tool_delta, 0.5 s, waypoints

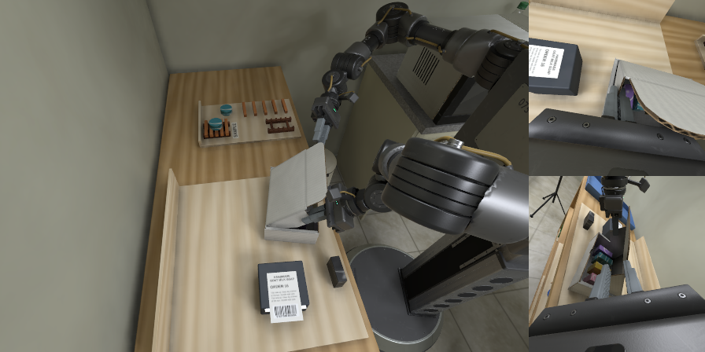R 171 567 579, -30 34 -89, -56 -82 -13, 24. L 121 633 350, -71 70 7, 7 -3 100, 2. Base. Camera 1680, 1 79 61, 100 -1 0

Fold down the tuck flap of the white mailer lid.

R504519505485545530500 L500499501500500500498 B500500500
